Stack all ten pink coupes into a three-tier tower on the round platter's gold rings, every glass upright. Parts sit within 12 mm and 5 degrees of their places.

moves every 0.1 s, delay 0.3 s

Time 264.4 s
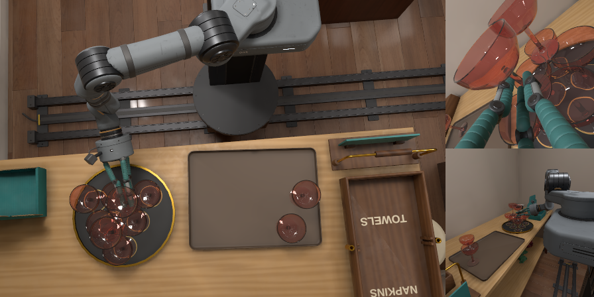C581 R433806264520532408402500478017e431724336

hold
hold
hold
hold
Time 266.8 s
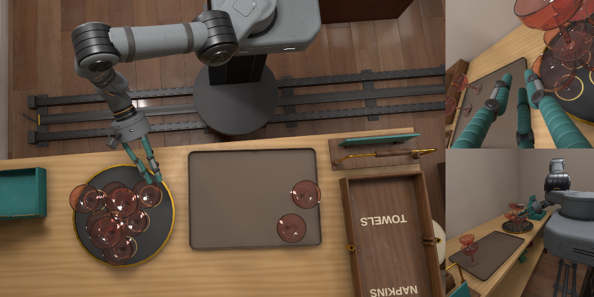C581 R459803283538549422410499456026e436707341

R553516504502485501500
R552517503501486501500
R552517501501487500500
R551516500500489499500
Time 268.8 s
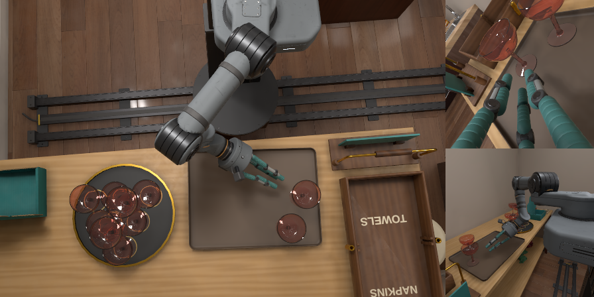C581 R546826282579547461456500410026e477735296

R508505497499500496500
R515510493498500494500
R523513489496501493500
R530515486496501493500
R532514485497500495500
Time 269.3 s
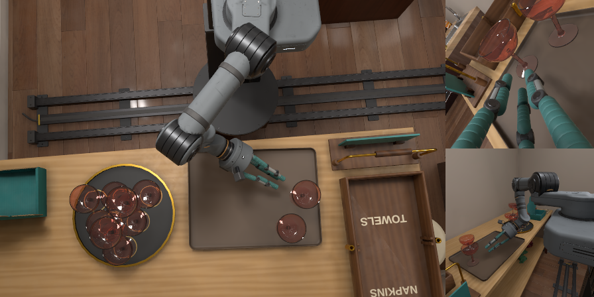C581 R548827281581544461456501410026e478738295

R529510486498500497500
R523507489499501499500
R516504492
R511502494
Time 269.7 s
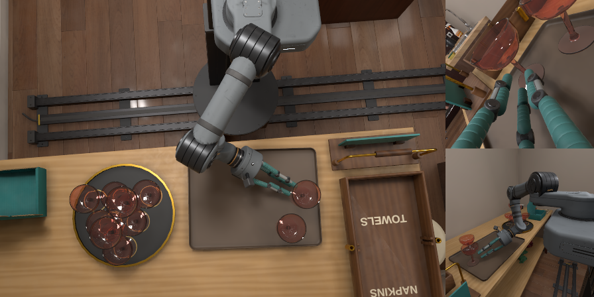C581 R560833276585534459456500410026e490751292

R508502496
R505502497
R502501499
hold
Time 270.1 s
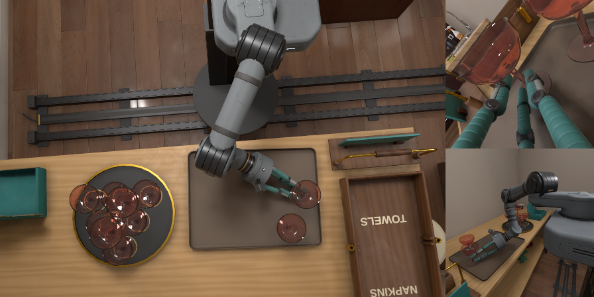C581 R567835272585533458456500410026e500754289

R500500500500500500474
hold
hold
hold
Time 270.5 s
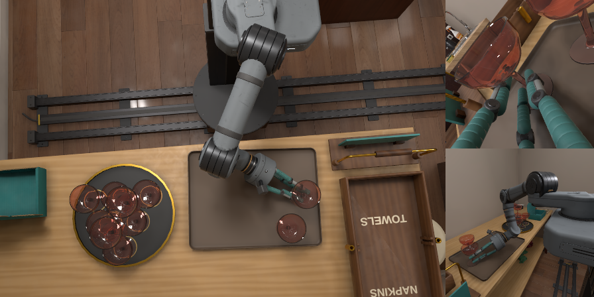C581 R569836271585533458455500411026e501754289

hold
hold
hold
hold
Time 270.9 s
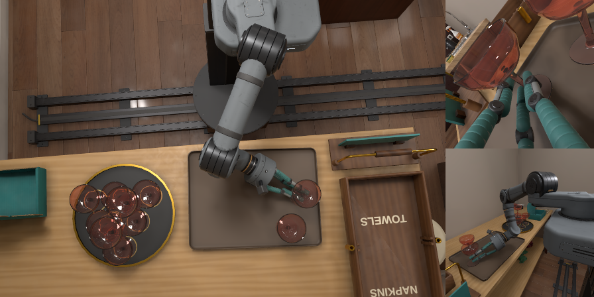C581 R569836271585533458455500411018e502754289

hold
hold
hold
hold
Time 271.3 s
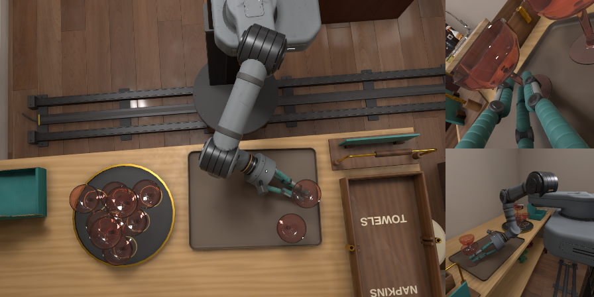C581 R569836271585533458455500410017e502754289

R499495502
R496490503500501500500
R491483505500502500500
R485478508500502499500
R476472511499504499500e467482504
R469468514499505499500e457480510
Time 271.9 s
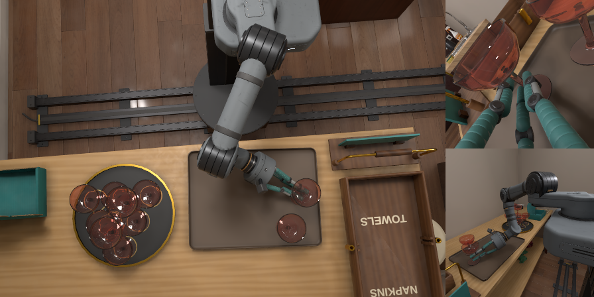C581 R568833272584533457454500411017e500752289

R463468515500506499500e450479519
R460470515500506499500
R458471514500506499500
R455473512500507499500
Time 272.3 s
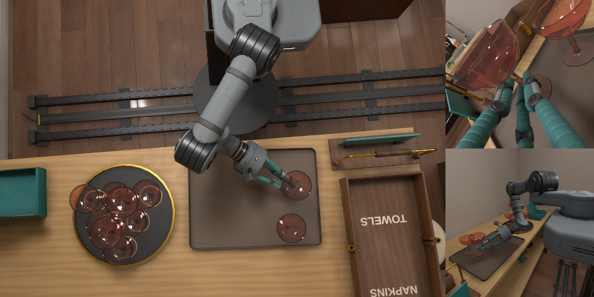C581 R557821277581533451448500415017e487744291

R453476511500508499500
R452478511499508500500
R451480510499508500500
R451482509500508499500
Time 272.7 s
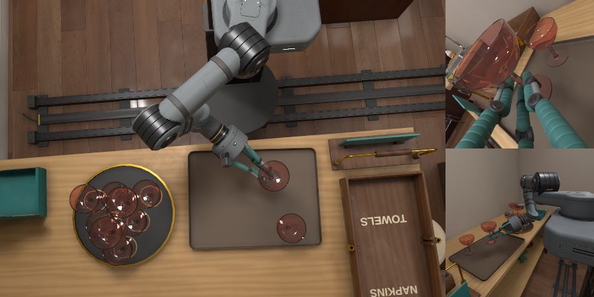C581 R538808283575533442439500421017e464734304

R450484507500509499500
R448485506500509500500
R448487505500509500500
R448489504500509500500
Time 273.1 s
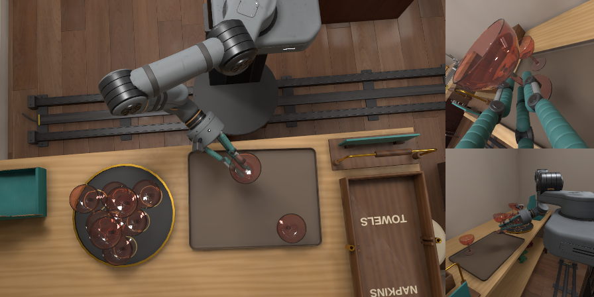C581 R517800287567533433429500429017e446724322

R448490503499510500500
R447491503499510500500
R446492502500510500500
R446493501500510500500
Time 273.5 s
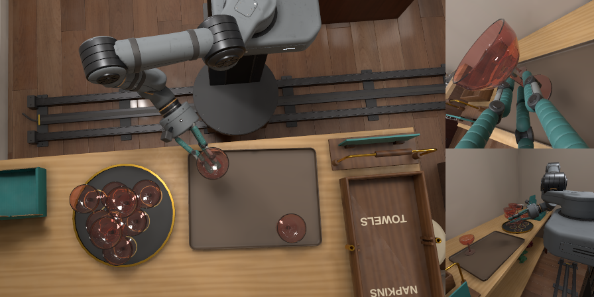C581 R494795290557533425420500440017e436715338

R446494499499511500500
R447496498499510500500
R446497498500511500500
R446497497500511500500
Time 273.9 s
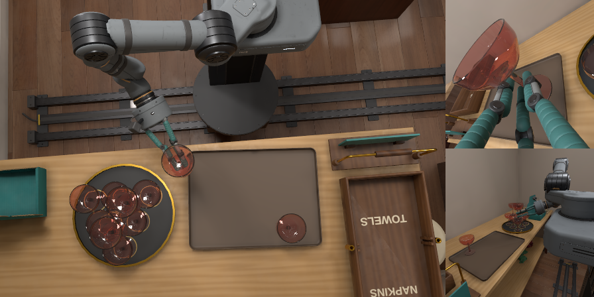C581 R471791291545533417412500452017e432709349

R446497496500511500500
R447499494500511500500
R445500492500512501500
R447501490499512501500
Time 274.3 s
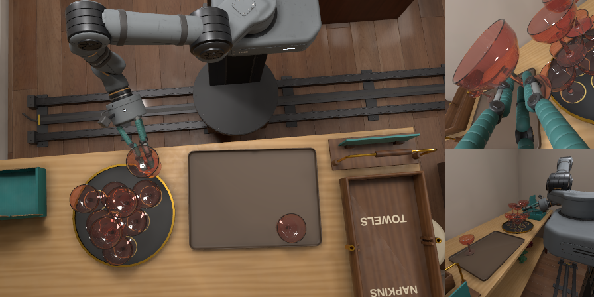C581 R447790290533533411406500466017e429707355

R448503487499513500500
R449505484500513500500
R454507480500512501500
R463509476500511501500
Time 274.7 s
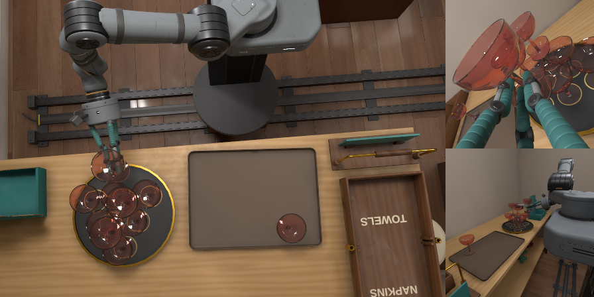C581 R421791286516532406401501484017e427711356

R475511473500510501500
R487512472501509501500
R499511472501506500500
R507510474501504500500
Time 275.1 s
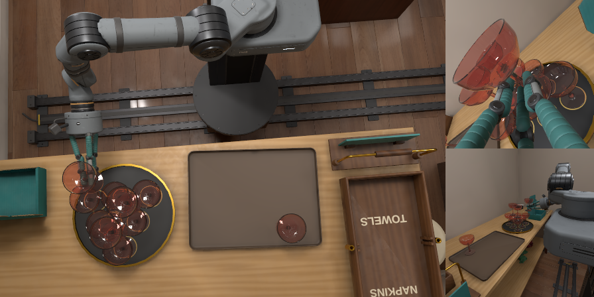C581 R404795276501532405400500499017e427717350

R509508481
R508505488
R504502495500501500500
hold
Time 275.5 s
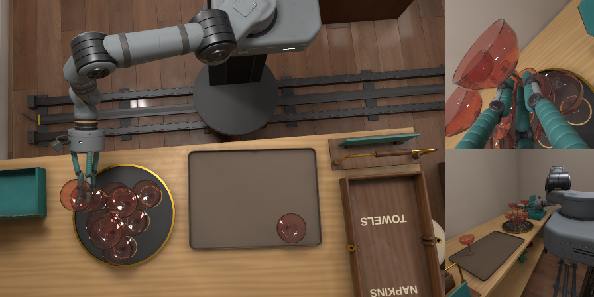C581 R405798266495533406400500505017e430719343

R501500501
hold
R501500500
R501501499
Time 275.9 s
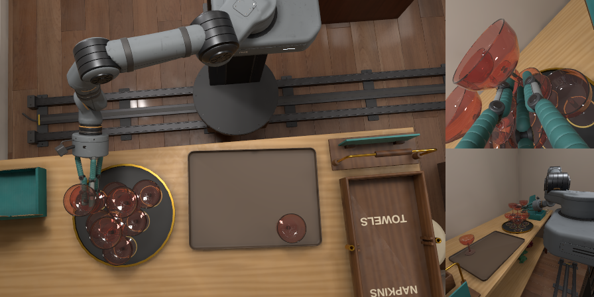C581 R406799265494533406400500506017e431720340

R502502498
R503503497
R503503497
R502503498499499501500
R502503499
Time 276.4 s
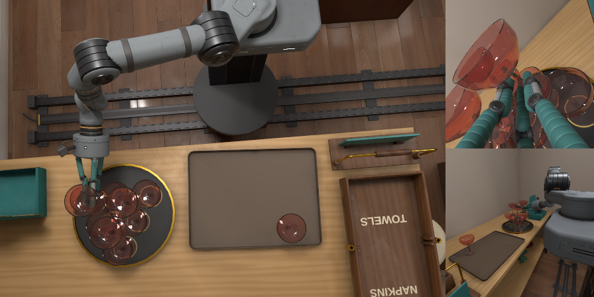C581 R407800264494533406400500506017e431721339

R502504499500500500500
R503504498
R503504498
R503503498
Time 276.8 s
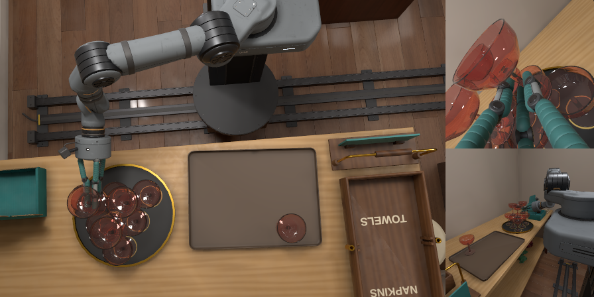C581 R408802263495532405400500505017e431723338

R502503499
R502504499
R501504499
R501503499
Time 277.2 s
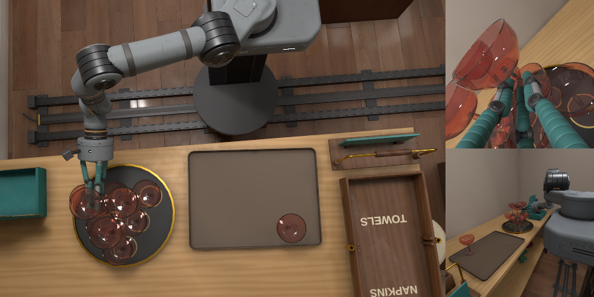C581 R409804262495532406400500506017e432724338

R501502499
R500502500
hold
R500501501
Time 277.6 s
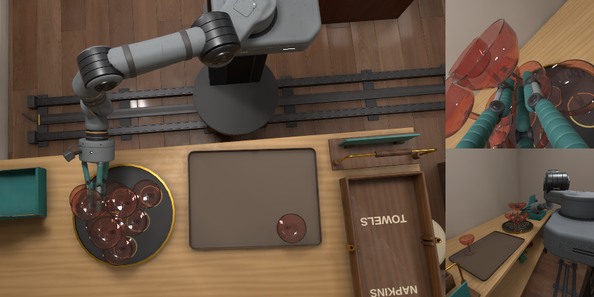C581 R410805262495532406400500506017e432725337

R500501500
R500501500
R500500500
hold
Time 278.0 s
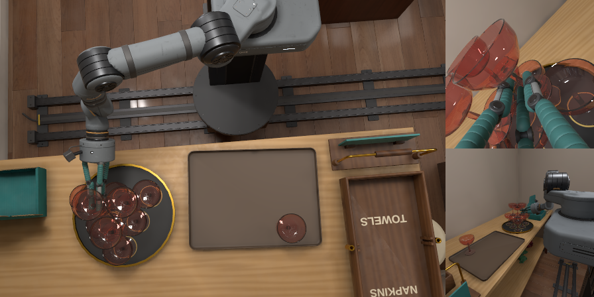C581 R410806262495532406400500506017e432726337

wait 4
R500500500500500500510
R500500500500500500509
hold
hold
hold
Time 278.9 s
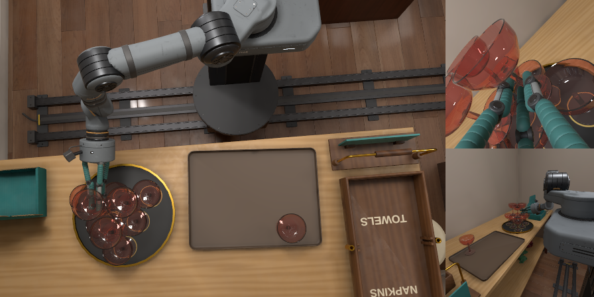C581 R410806262495533406400500506021e432726337

hold
R501499505
R503497511
R503495519
R505495525501499500500
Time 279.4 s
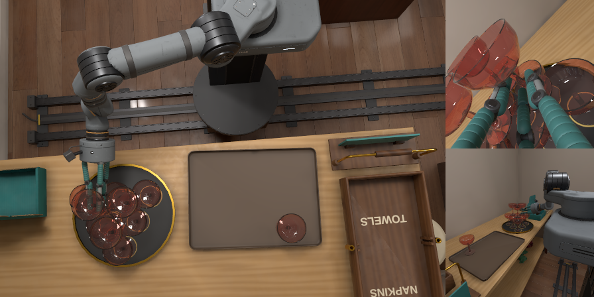C581 R410806262495532406400500505026e432726337

R513495531503496500500
R525496533505493500500
R536497532507491500500
R545499530508488500500
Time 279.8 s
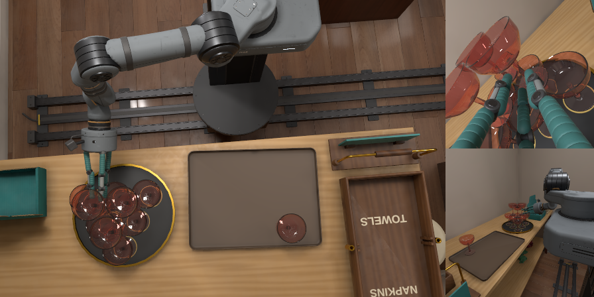C581 R413804273496535406400500504026e430721344

R550501525509485501500
R552502521509484501500
R553503514508483501500
R555505507507481501500
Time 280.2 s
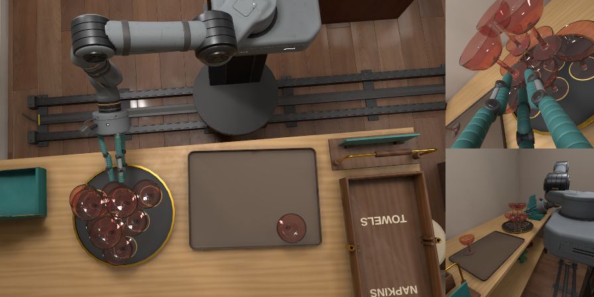C581 R431803285510545411401499488026e431711351

R556507499505481501500
R555509493504482501500
R554511488503483501500
R553511485501484500500
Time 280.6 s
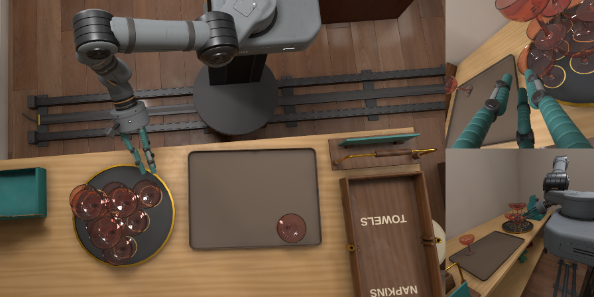C581 R454804289530554421407499464026e435706347

R552512483500486499500
R550512483499488499500
R550512482499489499500
R550513481499490499500
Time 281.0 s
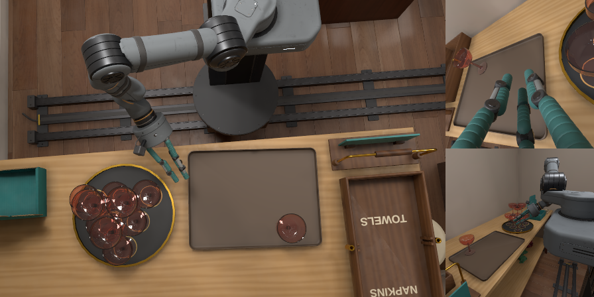C581 R474809283546555431417500445026e440708336

R550514481499491499500
R549514482498492499500
R550513482498492498500
R549514482498493498500
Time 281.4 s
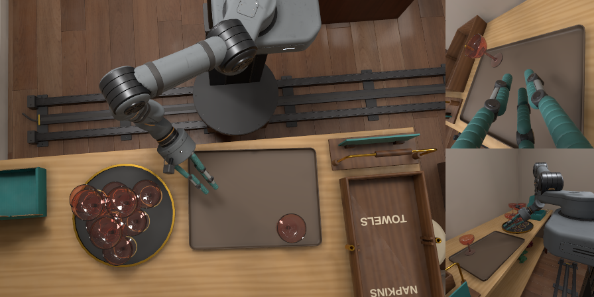C581 R499815274559553439428500431026e452717316

R548514482498494498500
R547513483498494498500
R541511485499495498500
R534510488499496499500
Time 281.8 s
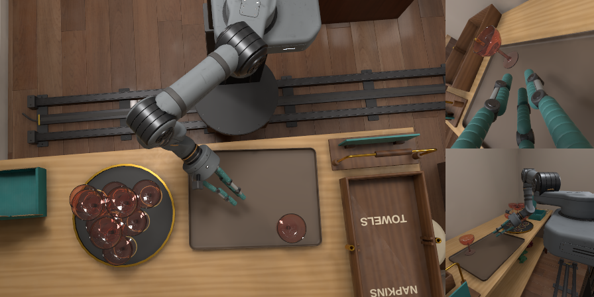C581 R520821266567550445436500423026e467726302

R523507492499497499500
R514504495
R506502498
R501500499499500500500
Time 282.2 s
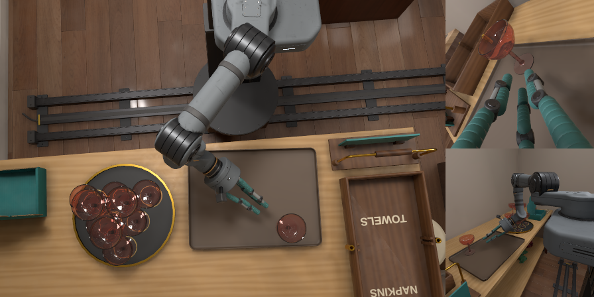C581 R534825261571547448441500419026e478731295

hold
R499500500
hold
R503502498499500499500
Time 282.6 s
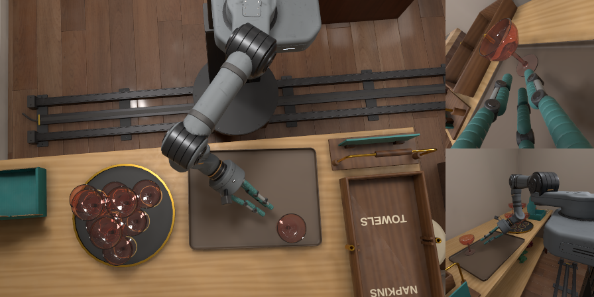C581 R537826260572547449442500418026e481733293

R507505495498500497500
R514510490497500495500
R520514485496500493500
R526515481496500493500
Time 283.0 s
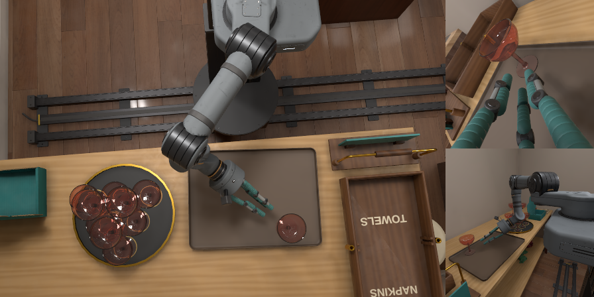C581 R538827259573544448442500419026e482735293

R528514479496501495500
R526510482498501497500
R521507486499501499500
R514504489
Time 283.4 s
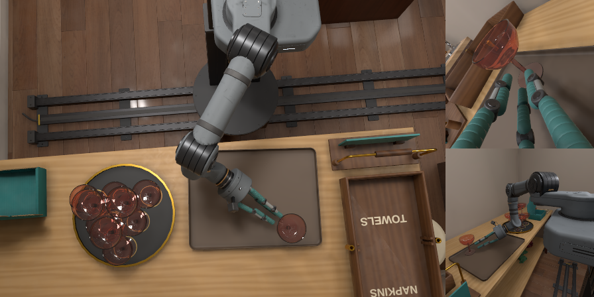C581 R548833251577534446442500418026e491749290

R510503493
R507502495
R505501497
R502501498
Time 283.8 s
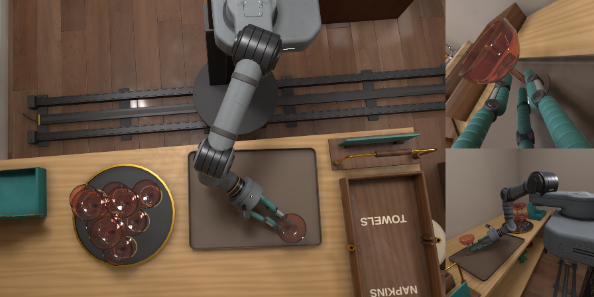C581 R554835246577533445442500419026e498752288

hold
hold
R500500500500500500474
hold
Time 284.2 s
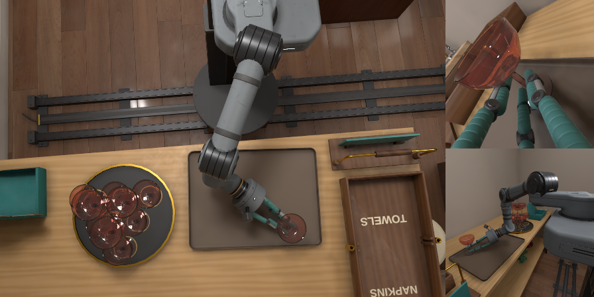C581 R556836245577533445442500419026e501753287

hold
hold
hold
hold
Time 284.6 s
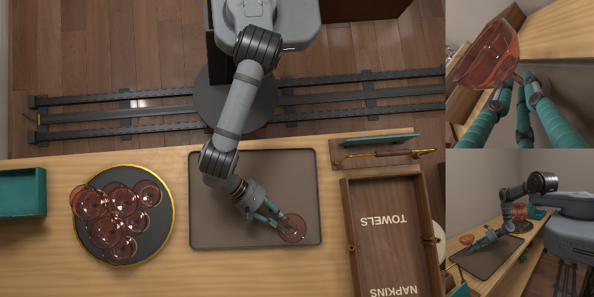C581 R556836245577533445442500419018e501753287

hold
hold
hold
hold
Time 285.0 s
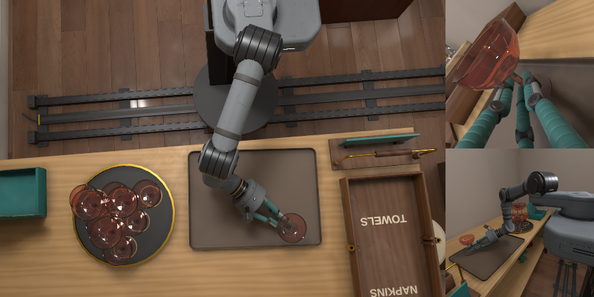C581 R556836245577533445442500419017e501753287

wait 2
R498495501
R496489502
R490482502500502500500
R484476502500503500500
R476469503499504499500
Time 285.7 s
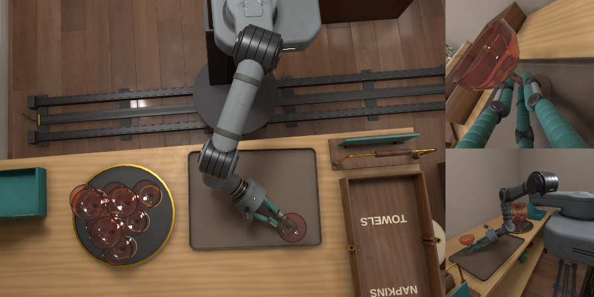C581 R556835245577533445441500419017e500750287

R469465505499504499500
R463464505500506499500
R460464506500506499500
R459466506499507499500
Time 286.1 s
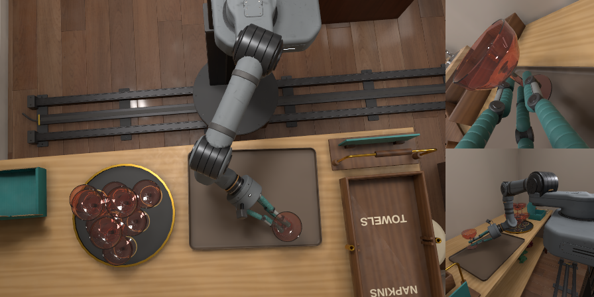C581 R550825246574533441438500422017e495741288

R458467506499507499500e467470517
R457467506500507500500
R456468506500507500500
R455469506499508499500
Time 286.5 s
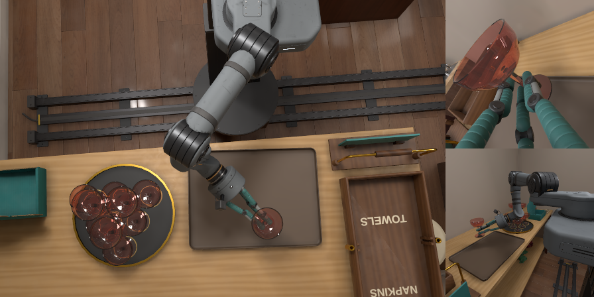C581 R530808249566533433429500429017e478723296

R456470506499508499500
R454471506499509499500
R454472506500509499500
R454473507500508500500
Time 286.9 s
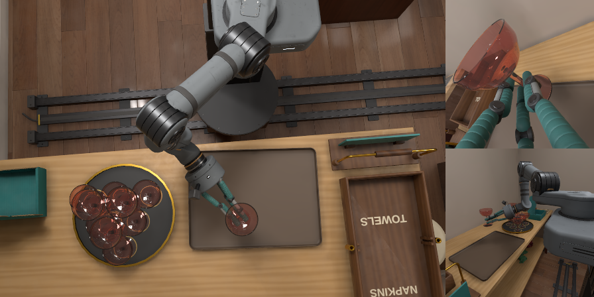C581 R511794252558533426421500438017e467709307

R453474507499508500500
R451476506499509500500
R451477505499509500500
R450479505499510500500
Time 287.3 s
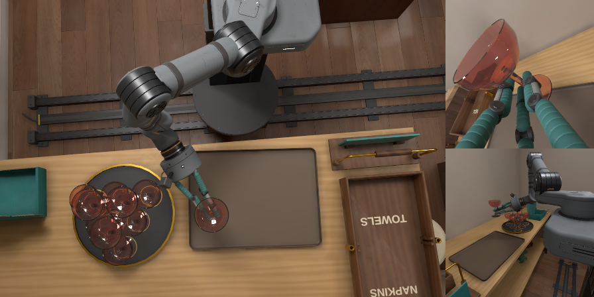C581 R494784255549533420415500448017e462700317

R449481505499510500500
R448483505500510500500
R447485504500510500500
R447489503499510500500
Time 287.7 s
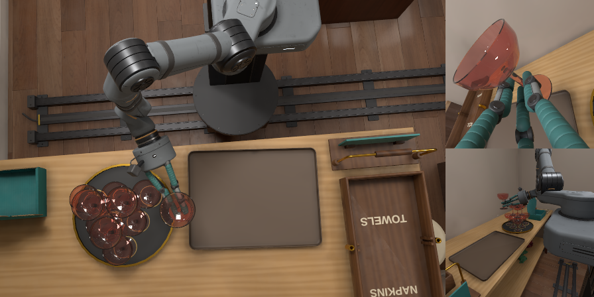C581 R470773258536533413408500462017e456691330

R446493502499510500500
R447497501500510500500
R450501500500510500500
R458504499500509500500
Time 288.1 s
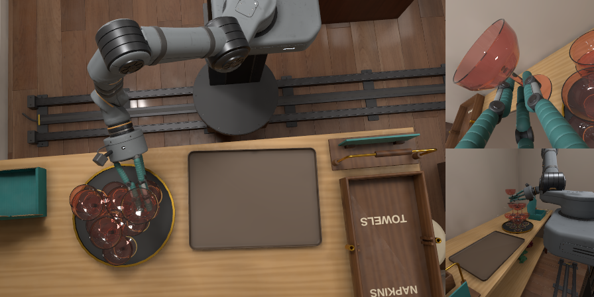C581 R447768260524532408403500475017e451690337

R468505499500507500500
R478504499500505501500
R486504499500504501500
hold
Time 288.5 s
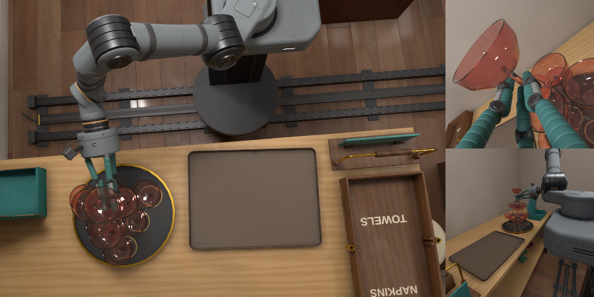C581 R427768260512533406401501488017e446694339

R499501500
hold
hold
hold
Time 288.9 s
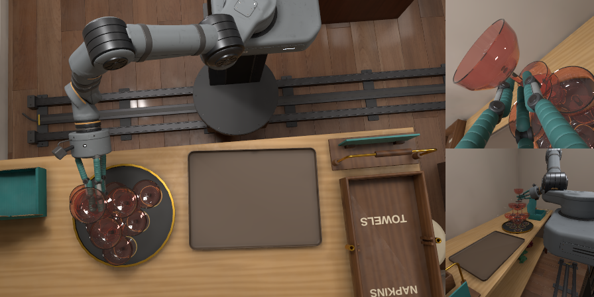C581 R421770260508533406400500492017e445695339

R501501499
R501502497
R500503496
R500503497
R500503498
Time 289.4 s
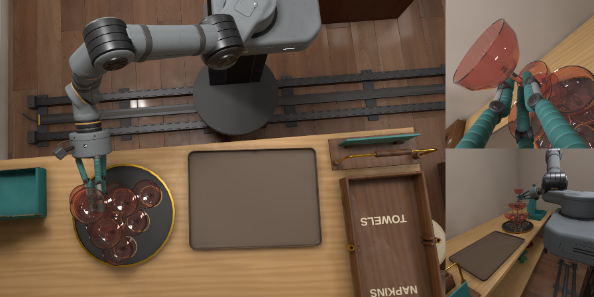C581 R422770260507533406400500492017e445695339

R500503498
R500504497
R501504497
R501504497
